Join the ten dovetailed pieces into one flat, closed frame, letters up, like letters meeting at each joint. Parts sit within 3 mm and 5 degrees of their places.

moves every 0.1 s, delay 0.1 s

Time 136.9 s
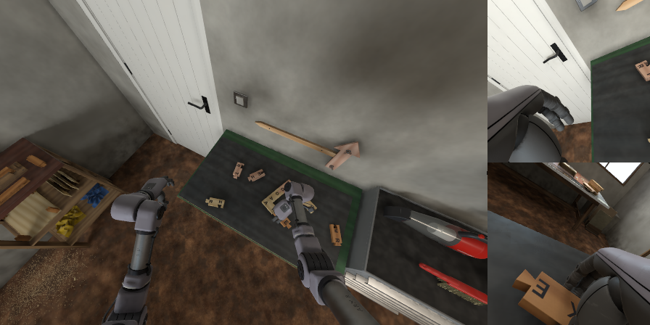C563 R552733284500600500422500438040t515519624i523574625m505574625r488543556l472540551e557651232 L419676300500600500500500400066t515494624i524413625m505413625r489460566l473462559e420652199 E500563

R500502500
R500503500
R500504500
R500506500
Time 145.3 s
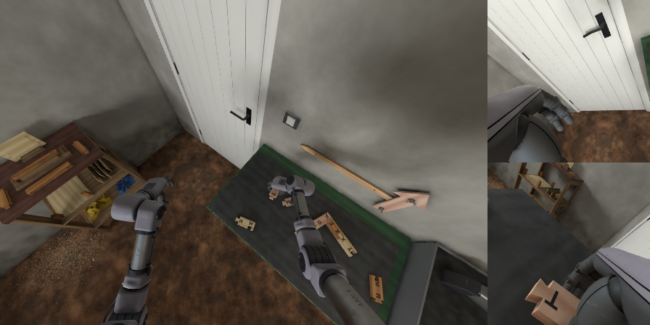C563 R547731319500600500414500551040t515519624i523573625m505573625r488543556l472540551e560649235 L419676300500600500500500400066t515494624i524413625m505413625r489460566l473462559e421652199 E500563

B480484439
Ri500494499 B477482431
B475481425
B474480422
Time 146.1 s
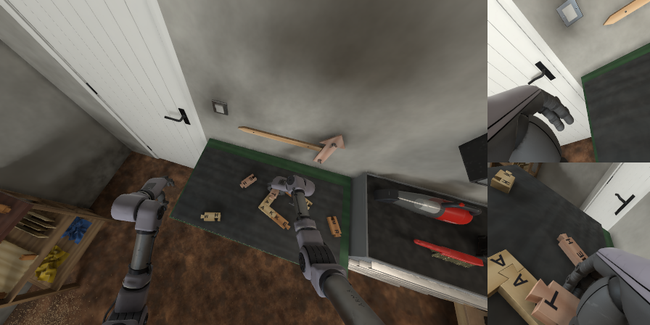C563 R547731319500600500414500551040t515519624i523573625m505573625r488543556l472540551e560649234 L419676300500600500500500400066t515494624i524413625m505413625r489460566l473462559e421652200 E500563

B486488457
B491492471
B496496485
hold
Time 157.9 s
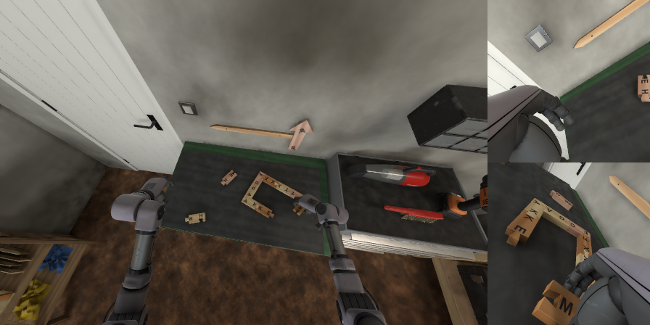C563 R578731294500600500425500566040t515520624i523574626m505574625r488543556l472540551e582652208 L419676300500600500500500400066t515494624i524413625m505413625r489460566l473462559e420652199 E500563

R494505498500485500500
R497503499500490500500
R498502498
R499501500500498500500
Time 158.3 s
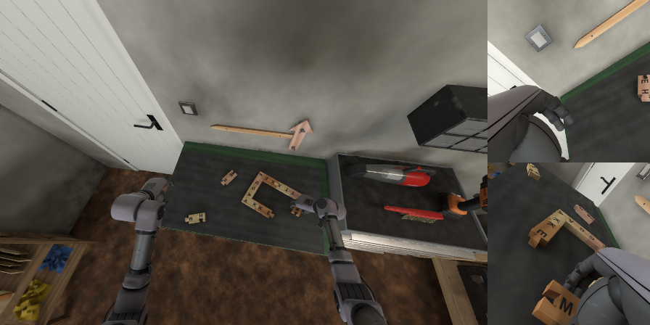C563 R577733294500600500415500553040t515520624i523574626m505574625r488543556l472540551e581652212 L419676300500600500500500400066t515494624i524413625m505413625r489460566l473462559e420652199 E500563

hold
hold
hold
R501500500499502500500
R501500500500503500500
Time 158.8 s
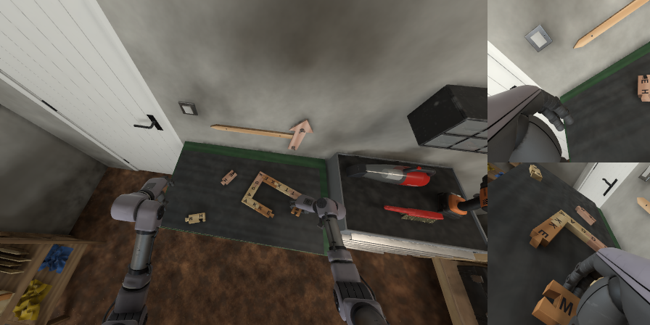C563 R576733294500600500415500552040t515520624i523574626m505574625r488543556l472540551e581652212 L419676300500600500500500400066t515494624i524413625m505413625r489460566l473462559e420652199 E500563

R501501500
R500502499
R500502500
R500503500
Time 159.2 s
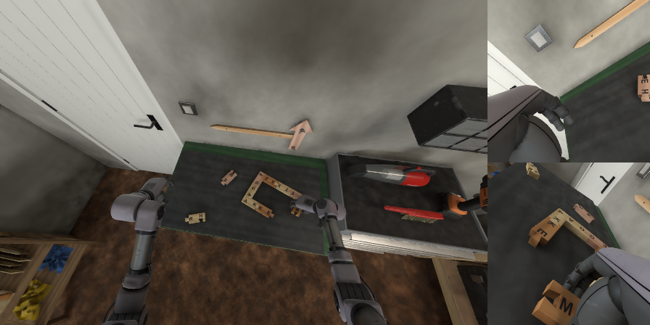C563 R577733294500600500416500554040t515520624i523574626m505574625r488543556l472540551e581652211 L419676300500600500500500400066t515494624i524413625m505413625r489460566l473462559e420652199 E500563

R500504500
R500505500
R500507500
R500509500
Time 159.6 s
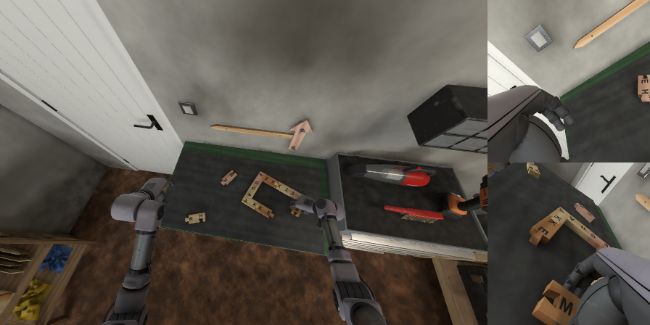C563 R577735293500600500416500554040t515520624i523574626m505574625r488543556l472540551e580652213 L419676300500600500500500400066t515494624i524413625m505413625r489460566l473462559e420652199 E500563

R500510501
R500509501
R500506501
R500503501
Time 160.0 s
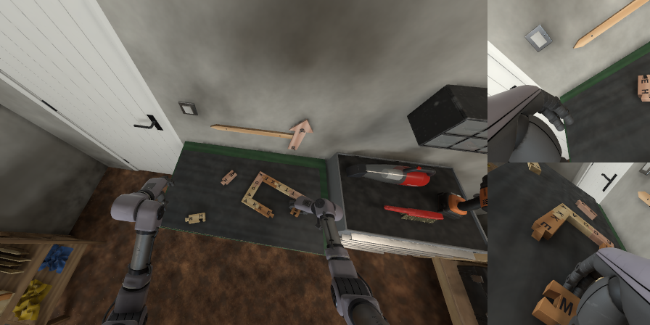C563 R577739294500600500416500554040t515520624i523574626m505574625r488543556l472540551e579652215 L419676300500600500500500400066t515494624i524413625m505413625r489460566l473462559e420652199 E500563

hold
Rt502511499
hold
hold
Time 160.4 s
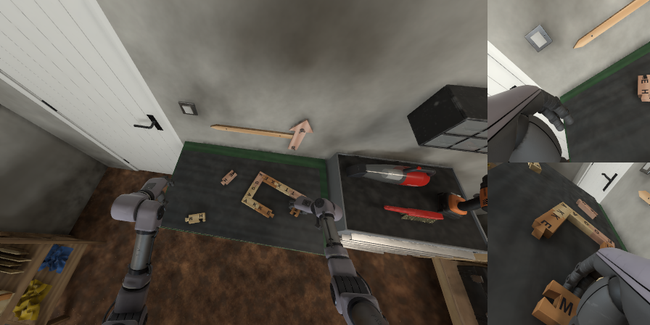C563 R577740294500600500416500554040t515519624i523574626m505574625r488543556l472540551e579652216 L419676300500600500500500400066t515494624i524413625m505413625r489460566l473462559e420652199 E500563

R500500499t501508499i500496499m500496499 L502508497500499500500
R500499499t500503500i500498500m500499500 L504519494
R501499499t500499500i500501500m500501500 L508533489500498500500
R501497500 L510541487500497500500
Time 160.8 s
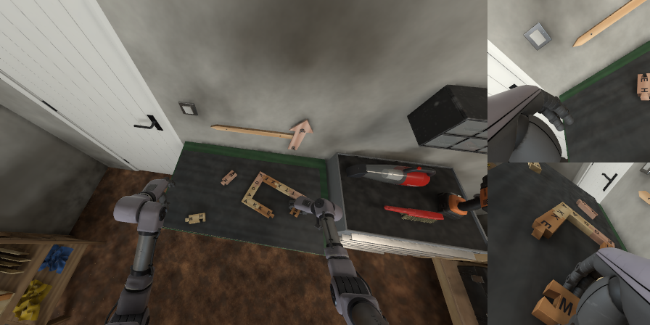C563 R577739294500600500416500554041t515519625i523575626m505575626r488543556l472540551e579652215 L420681299500600500501500400066t515494624i524413625m505413625r489460566l473462559e425653195 E500563

R501491500t500499500i500501500m500501500 L512549484500496500500
R500482500499501500500i500501500m500501500 L512551483500496500500
R500470501500503500500t500497500i500503500m500503500 L512553482500496500500
R502461502500507500500t500494500i501506500m500506500r500499503l500499502 L512553483500496500500
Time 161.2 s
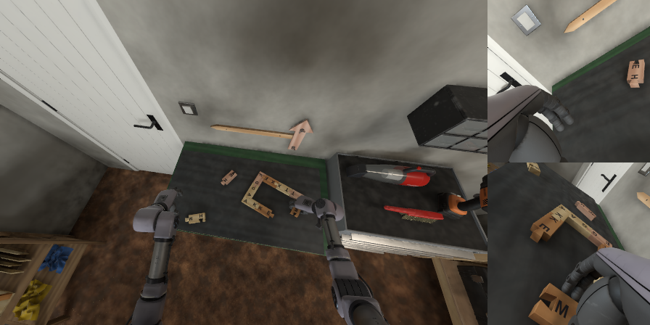C563 R577734294500600500417500555044t515517625i523576626m505576625r488543556l472540551e581652211 L425701292501600500506500400066t515494624i524413625m505413625r489460566l473462559e437654187 E500563

R504455503500514500500t500491500i501509500m500509500r500498506l500499504 L512551483500496501500
R506450505500522500500t500491500i501509500m500508500r500497507l500499504 L512549483500496501500
R507448505500527501500r500499505l500499504 L511542486501496500500
R507448506500529501500i500502500r500500504l500499504 L508535488501497500500
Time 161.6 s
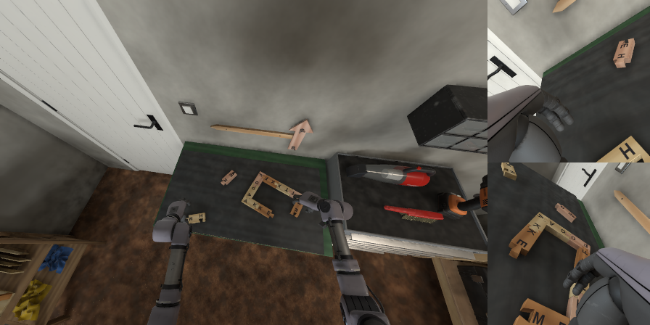C563 R579715295501600500432500573063t515508625i524586626m505586626r489540563l473539555e586651200 L430721285500600499512499401066t515494624i524413625m505413625r489460566l473462559e445654184 E500563

R507449507500528500500l500499503 L505524492500498500500
R506448508500529500500r500500502l500499502 L504517495
R506451506500528500500 L502507498
R506453506500527500500 L501503499
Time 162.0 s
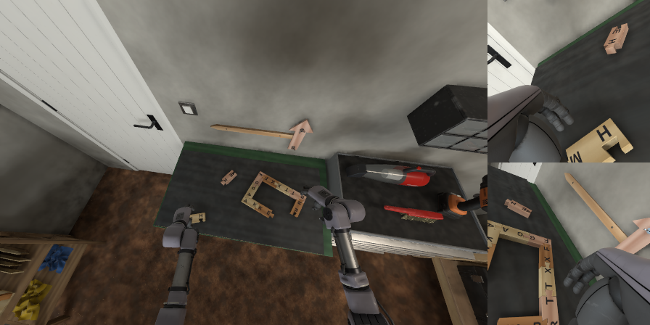C563 R581694298500600500465500594066t515506625i524587626m505587626r489540566l473538559e586651195 L432731282500600500514500401066t515494624i524413625m505413625r489460566l473462559e447654184 E500563

R506461505500522500500
R505468504500518500500
R504477503500513500500
R502485502500509500500
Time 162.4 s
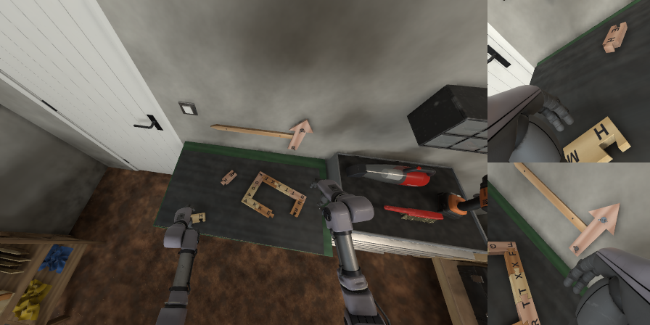C563 R584679300500600500495500600066t515506625i524587626m505587626r489540566l473538559e584652198 L432731282500600500514500401066t515494624i524413625m505413625r489460566l473462559e447654184 E500563

R501493501
R500498500
hold
hold
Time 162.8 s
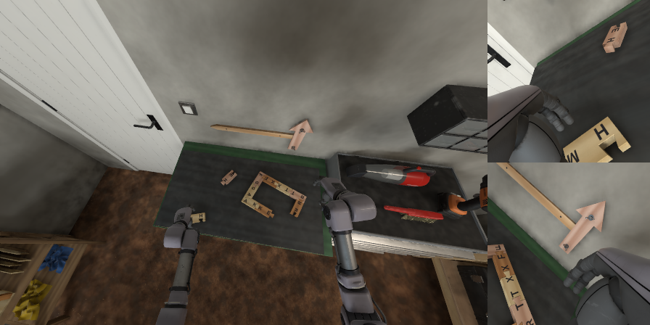C563 R584676300500600500500500600066t515506625i524587626m505587626r489540566l473538559e583652198 L432731282500600500514500401066t515494624i524413625m505413625r489460566l473462559e447654184 E500563

hold
hold
L499500500
L498500500
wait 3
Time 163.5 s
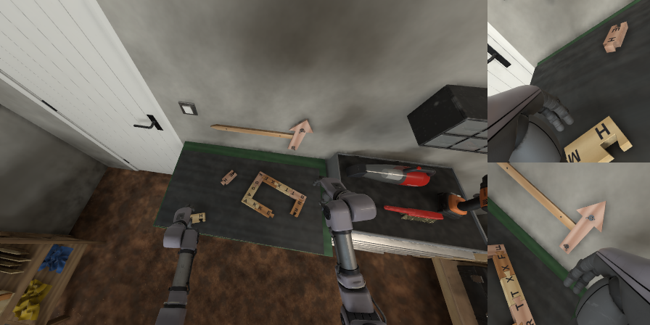C563 R584676300500600500500500600066t515506625i524587626m505587626r489540566l473538559e583652198 L431731282500600500514500401066t515494624i524413625m505413625r489460566l473462559e447654184 E500563

L501507500t500495500i500503500m500504500
L502513500t500492500i499507500m500507500
L502517500t500489500i499510500m500510500
L500516500t500489500i499511500m500510500
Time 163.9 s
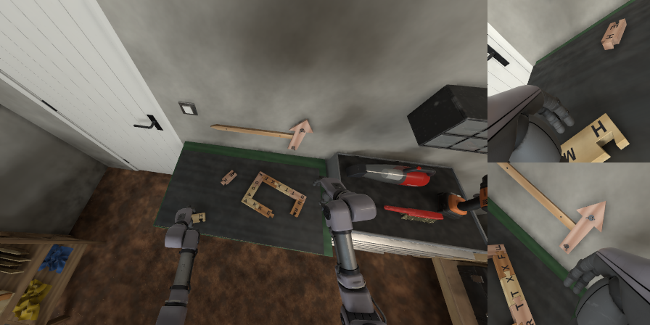C563 R584676300500600500500500600066t515506625i524587626m505587626r489540566l473538559e583652198 L432735282500600500514500401052t515486624i523420625m505420625r489460566l473462559e447654185 E500563

L499514501t500498500i500501500m500501500
L500510501t500494499i500502499m500503499r500500499l500500499
Lt500490498i500504499m500504498r500500497l500500497
Lt501489499i500506500m500506499
